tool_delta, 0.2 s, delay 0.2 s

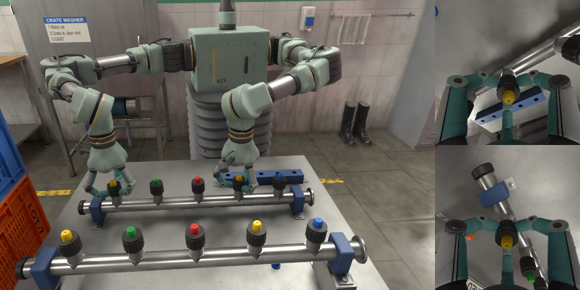R -276 462 576, 0 100 0, 79 0 61, 29, tips 0 -24 132, 19 11 132, -19 11 132. L 53 462 593, 0 100 0, -100 0 0, 29, tips 0 24 132, 18 -12 132, -19 -11 132. Base. Camera 549, -1 49 87, 100 1 0

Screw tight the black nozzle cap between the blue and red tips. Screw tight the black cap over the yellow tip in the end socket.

R500499500500500629485t500506497i491495494m510493494 L501502500500500630485t500494496i491507494m509505494 B500500500
